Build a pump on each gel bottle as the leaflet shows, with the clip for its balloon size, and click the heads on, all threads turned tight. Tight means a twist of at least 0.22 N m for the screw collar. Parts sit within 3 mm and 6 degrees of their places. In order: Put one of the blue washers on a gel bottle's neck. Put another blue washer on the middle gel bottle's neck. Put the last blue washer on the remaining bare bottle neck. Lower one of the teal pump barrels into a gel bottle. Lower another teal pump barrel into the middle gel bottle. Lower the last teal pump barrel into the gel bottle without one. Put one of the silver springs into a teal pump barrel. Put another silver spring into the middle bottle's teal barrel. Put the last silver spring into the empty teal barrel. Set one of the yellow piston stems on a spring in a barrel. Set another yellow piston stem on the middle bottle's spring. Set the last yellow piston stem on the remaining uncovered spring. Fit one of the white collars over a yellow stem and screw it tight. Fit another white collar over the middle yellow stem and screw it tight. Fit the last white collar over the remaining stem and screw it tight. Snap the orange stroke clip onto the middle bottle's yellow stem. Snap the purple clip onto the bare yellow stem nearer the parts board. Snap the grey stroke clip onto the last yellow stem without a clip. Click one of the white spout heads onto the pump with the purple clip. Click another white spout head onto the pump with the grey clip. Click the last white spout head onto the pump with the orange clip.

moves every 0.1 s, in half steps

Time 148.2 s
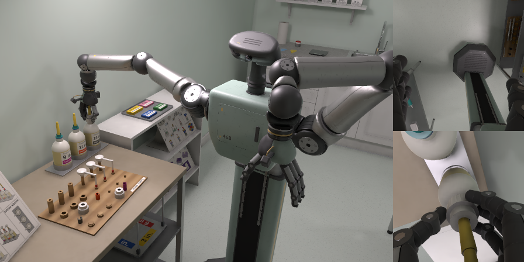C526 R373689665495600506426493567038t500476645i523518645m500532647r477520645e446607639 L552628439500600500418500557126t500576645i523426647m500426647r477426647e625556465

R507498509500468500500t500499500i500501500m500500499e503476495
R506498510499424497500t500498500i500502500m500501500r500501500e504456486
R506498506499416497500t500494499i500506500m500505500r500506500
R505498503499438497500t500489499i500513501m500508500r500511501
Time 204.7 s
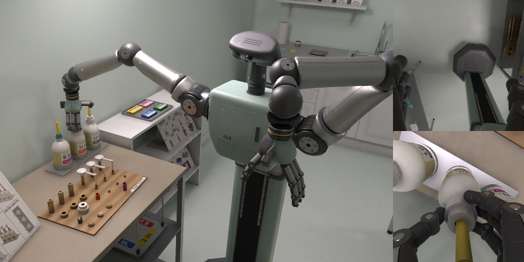C526 R361691641500600500509500400035t500476644i523516644m500529647r477518645e436592616 L552628440500600500418500557126t500576645i523426647m500426647r477426647e625556465

R502496501500532500500
R502496501502526501500
R502496501502524501500
R502496501500526500500
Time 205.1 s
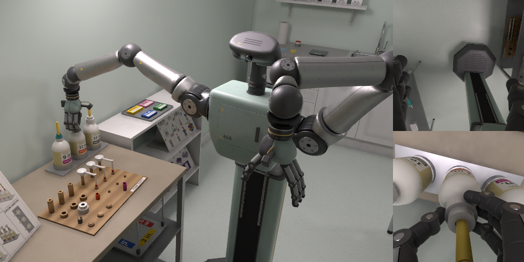C526 R361691641500600500487500401035t500476644i523516645m500529647r477518645e436593617 L552628440500600500418500557126t500576645i523426647m500426647r477426647e625556465

R502496501500522500500
R502496501500514500500i500496498m500481495
R502496501500510500500
R502496501502508501500e499496495
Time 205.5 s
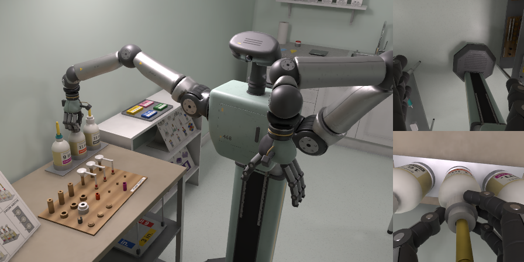C526 R361691641501600500474500403034t500476644i523515644m500529647r477518645e436594618 L552628440500600500418500557126t500576645i523426647m500426647r477426647e625556465

R503498499500496500500e498502499
Re497508501
hold
hold
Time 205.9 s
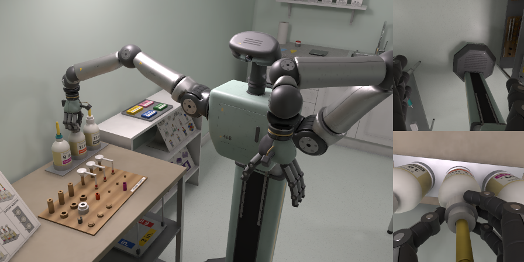C526 R361691641501600499476500403034t500476644i523516644m500529647r477518645e436594618 L552628440500600500418500557126t500576645i523426647m500426647r477426647e625556465

hold
R503498502500508500500
R503498502500514500500
hold
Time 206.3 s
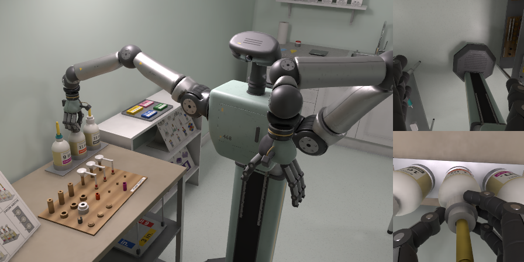C526 R361691641501600499471499404034t500476644i523515644m500529647r477518645e436595618 L552628440500600500418500557126t500576645i523426647m500426647r477426647e625556465

hold
R503496499500510500500
R503496499500518500500
R503498499500520500500
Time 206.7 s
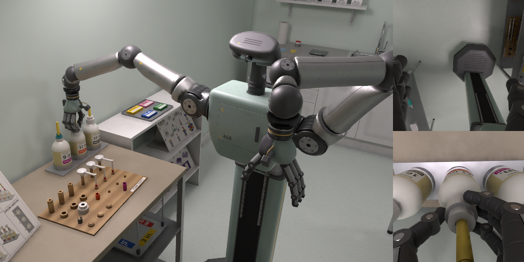C526 R361691641501600499463499407034t500476644i523515644m500529647r477518645e436595619 L552628440500600500418500557126t500576645i523426647m500426647r477426647e625556465

R503496499500518500500
R502496501500512500500
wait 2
Rt500509497i500499499m500490498r500497499
Rt500501500i500501500m500499500r500499500
Rt500499500m500501500r500501500
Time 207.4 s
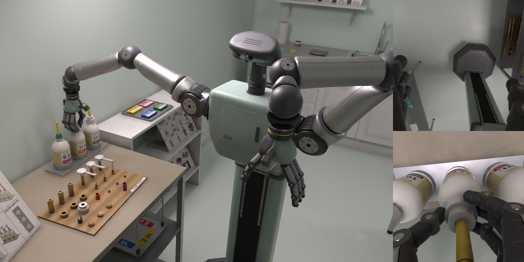C526 R361691641501600499458499409036t500476644i523515644m500530647r477518645e435596619 L552628440500600500418500557126t500576645i523426647m500426647r477426647e625556465

Ri500501500r500501500
Rt500499500i500501500m500501500r500501500
Ri500502500r500502500
Rt500495500i500507501m500505500r500506500
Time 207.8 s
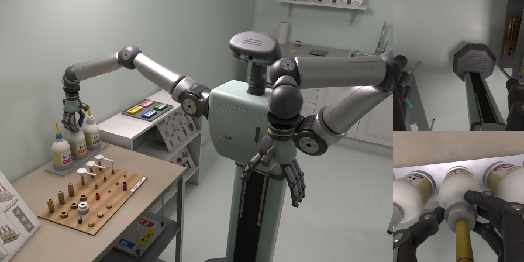C526 R361691641501600499457500410039t500474645i523516644m500531647r477520645e435596619 L552628440500600500418500557126t500576645i523426647m500426647r477426647e625556465

Rt500490500i500517502m500507500r500513501
Rt500490500i500521502m500508500r500513501
Ri500514501m500504499
Ri500505500m500501499r500505500
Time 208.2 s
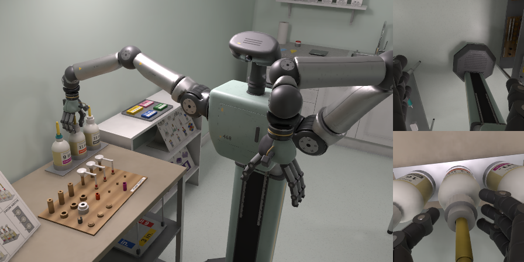C526 R361691641501600499457500410056t500465645i523536646m500538647r477533646e435596619 L552628440500600500418500557126t500576645i523426647m500426647r477426647e625556465

Rm500498499
R504490500499500502500i500499500m500498500
R504478500497500505500m500497500
R505464499
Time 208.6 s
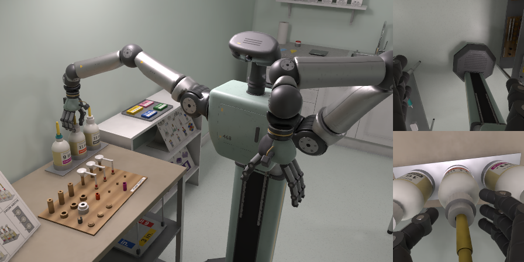C526 R361688641499600498457498410054t500464645i523535646m500536646r477535646e437594620 L552628440500600500418500557126t500576645i523426647m500426647r477426647e625556465

R508452498
R516454481500498500500t500499500i500501500m500501500r500501500
R530464457500494500500m500501500
R542478432500490500500
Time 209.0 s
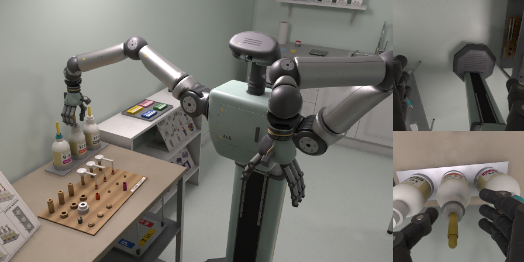C526 R365679635498600498460497409055t500463645i523536646m500536646r477535646e441586620 L552628440500600500418500557126t500576645i523426647m500426647r477426647e625556465

R548492414500486500500e536454505
R548506406500484500500
R543516402498482499500
R538524399498480499500
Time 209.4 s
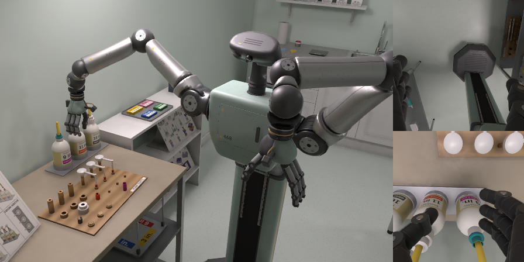C526 R375682613499600498472497404055t500463645i523536646m500536646r477535646e448578622 L552628440500600500418500557126t500576645i523426647m500426647r477426647e624556465

R534530402500480500500
R533534401500480500500
R532534403498480499500
R530536402497480501500
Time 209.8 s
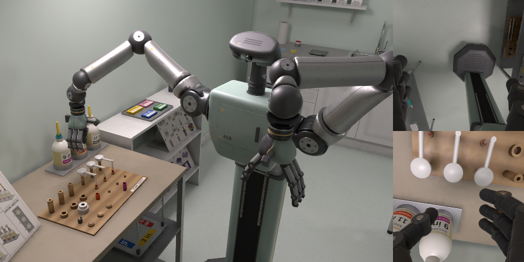C526 R381690591499600498487497401055t500463645i523536646m500536646r477535646e445580620 L552628440500600500418500557126t500576645i523426647m500426647r477426647e624556465

R527540402497478501500e471516471
R524540403500478500500e466520464
R525540401500480500500e460528461
R524540403500480500500e462528459
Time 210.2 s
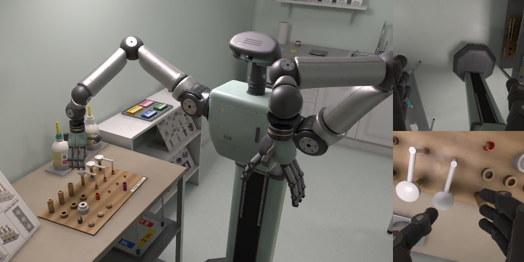C526 R386700569500600498503498400055t500463645i523536646m500536646r477535646e438584612 L552628440500600500418500557126t500576645i523426647m500426647r477426647e624556465

R527540402497480501500e462528450
R528538405497482501500
R529536403499482502500
R530534406499484502500
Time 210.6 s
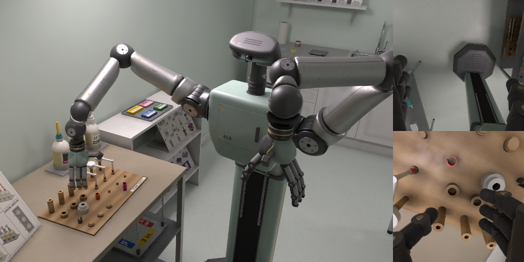C526 R392709548500600498517498402055t500463645i523536646m500536646r477535646e430589600 L552628440500600500418500557126t500576645i523426647m500426647r477426647e625556465

R529532411498486499500
R527526430498490499500
R519518456
R510510478
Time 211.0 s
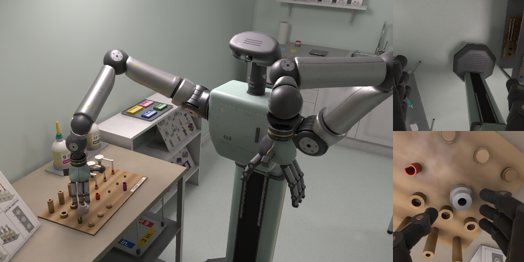C526 R397715535501600498523497403055t500463645i523536646m500536646r477535646e427592587 L552628439500600500418500557126t500576645i523426647m500426647r477426647e625556465

hold
hold
hold
hold
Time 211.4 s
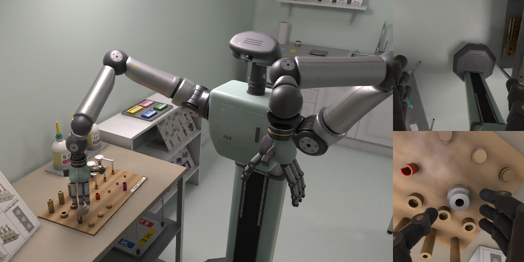C526 R397715534500600497523497403055t500463645i523536646m500536646r477535646e427592586 L552628440500600500418500557126t500576645i523426647m500426647r477426647e625556465

hold
hold
R503496502
hold
hold
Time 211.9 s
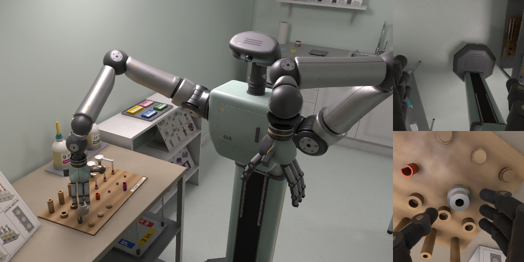C526 R397715534500600497523497403055t500463645i523536646m500536646r477535646e427592587 L552628440500600500418500557126t500576645i523426647m500426647r477426647e625556465

hold
R502510504500498500500
R502524504
R502538504500498500500
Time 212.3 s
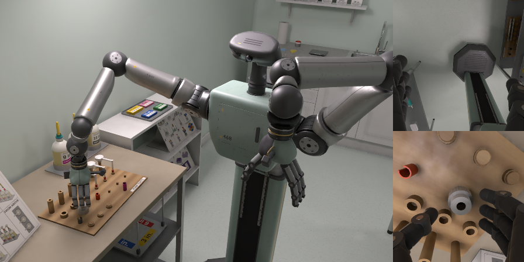C526 R397717535501600497524497403055t500463645i523536646m500536646r477535646e426594586 L552628440500600500418500557126t500576645i523426647m500426647r477426647e625556465

R502546501t500501500i500499500m500499500r500499500
R502538501t500505500i500495500m500495500r500495500
R503524499t500508500i500492500m500492500r500492500
R504510500t500511500i500489500m500489500r500489500
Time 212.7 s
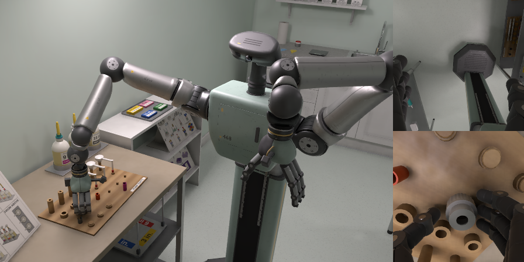C526 R397726535501600497524497403045t500468645i523530646m500531646r477530646e424599583 L552628440500600500418500557126t500576645i523426647m500426647r477426647e625556465

R503502502t500512500i500489500m500488500r500488500
Rt500511500i500489500m500489500r500488500
Rt500501500i500497501m500499500r500497500
Rt500507497i500500499m500495498r500500499
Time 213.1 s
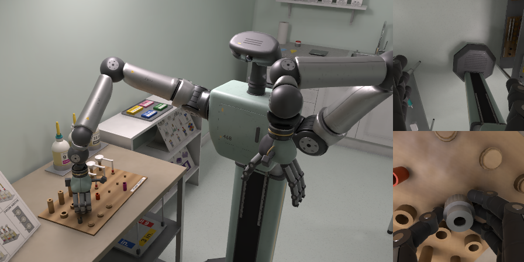C526 R397726535501600497524497403037t500472646i523521647m500528647r477520646e424599583 L552628440500600500418500557126t500576645i523426647m500426647r477426647e625556465

Rt500515494i500498498m500490497r500498498
Rt500521492i500494497m500487496r500494497
Rt500519493m500485496
R502490501t500518494i500495499m500481495r500493498
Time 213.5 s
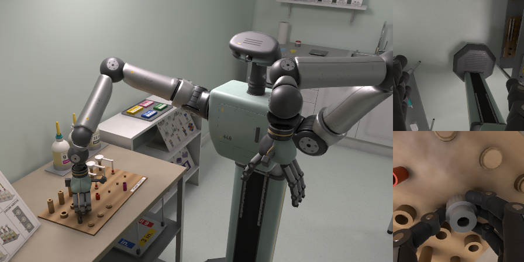C526 R397726535501600497524497403035t500477643i523517644m500530647r477519645e424599583 L552628440500600500418500557126t500576645i523426647m500426647r477426647e625556465

R502480501m500479494r500492498
R496464511500494500500m500479495
R484448528500486500500
R473440542500478500500e517464531
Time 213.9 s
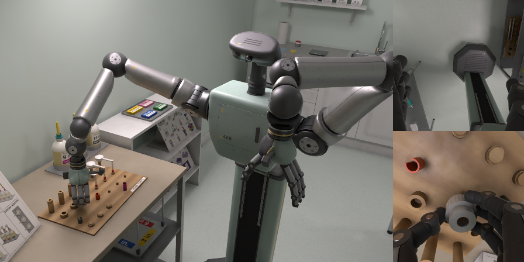C526 R394718539501600496532496405034t500477644i523517644m500529647r477518645e426595587 L552628439500600500418500557126t500576645i523426647m500426647r477426647e625556465

R470442552500470500500e519464527
R468446555500466500500e520466526
R468450555500466500500
R469454553502466501500
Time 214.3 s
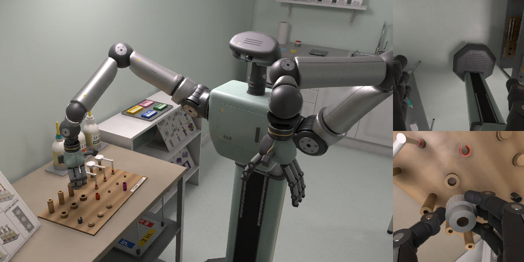C526 R386707551502600496554496416034t500477644i523517644m500529647r477518645e430588595 L552628440500600500418500557126t500576645i523426647m500426647r477426647e625556465

R470456552502466501500
R472458551502464501500
R475460550502466501500
R473460549500466500500
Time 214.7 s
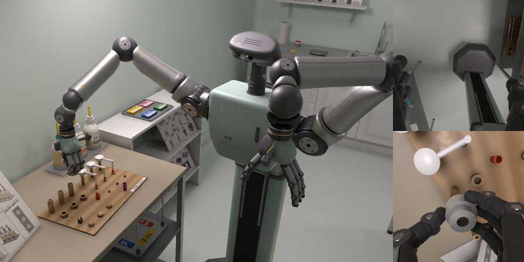C526 R380699561502600497572496431034t500477644i523517644m500529647r477518645e434582597 L552628440500600500418500557126t500576645i523426647m500426647r477426647e625556465

R473460549500464500500
R476460549502466501500
R474460548502466501500
R476460549500466500500
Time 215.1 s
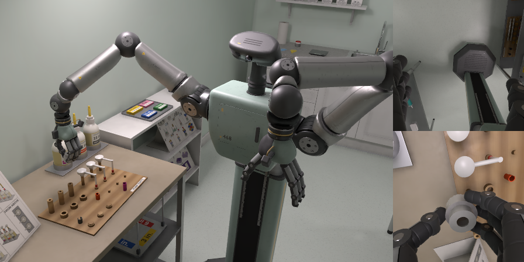C526 R373689573503600498590496456034t500477644i523517644m500529647r477518645e437577597 L552628440500600500418500557126t500576645i523426647m500426647r477426647e625556465

R476460549500464500500
R476460549502464501500
R474460548502466501500
R476460549500466500500
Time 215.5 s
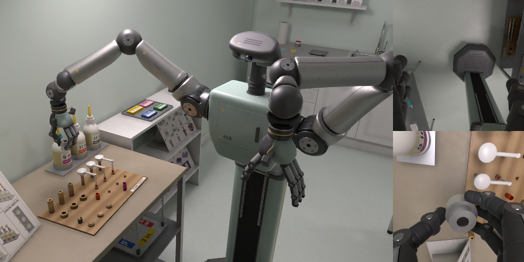C526 R367681583504600499598496481034t500477644i523517644m500529647r477518645e439574595 L552628440500600500418500557126t500576645i523426647m500426647r477426647e625556465

R476458549500466500500
R475458550500466500500
R472456551502464501500
R473454549501466503500
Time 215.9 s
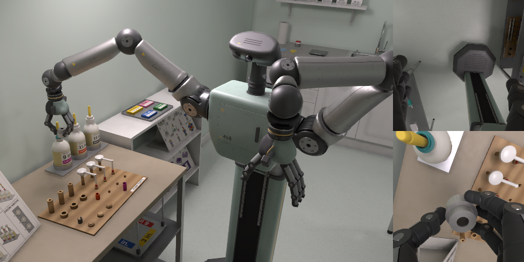C526 R361672594504600500600496508034t500477644i523516644m500529647r477518645e439573593 L552628440500600500418500557126t500576645i523426647m500426647r477426647e625556465

R474454552499466502500
R473452554500466500500
R470450554500466500500
R470448554500466500500
